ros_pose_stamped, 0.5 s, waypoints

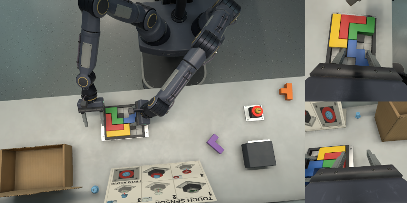R 546 -465 79, 76 0 -64, 0 -100 0, 65. L 524 -291 42, 0 -55 -84, -100 1 0, 65. Base. Camera 767 -213 1309, -24 2 -97, 9 100 0
right_pose: {position: {x: 0.5465, y: -0.4647, z: 0.0791}, orientation: {x: -0.907, y: 0.001, z: -0.421, w: 0.001}}
right_gripper: {position: 0.0654}
left_pose: {position: {x: 0.5239, y: -0.2911, z: 0.0425}, orientation: {x: 0.674, y: -0.681, z: 0.201, w: 0.202}}
left_gripper: {position: 0.0646}
base: {forward: 0.0000, left: 0.0000, turn_left: 0.000}

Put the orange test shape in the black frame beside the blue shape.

right_pose: {position: {x: 0.6114, y: -0.4510, z: 0.0781}, orientation: {x: -0.897, y: 0.109, z: -0.426, w: -0.041}}
right_gripper: {position: 0.0444}
left_pose: {position: {x: 0.5373, y: -0.2305, z: 0.0876}, orientation: {x: 0.710, y: -0.640, z: 0.221, w: 0.197}}
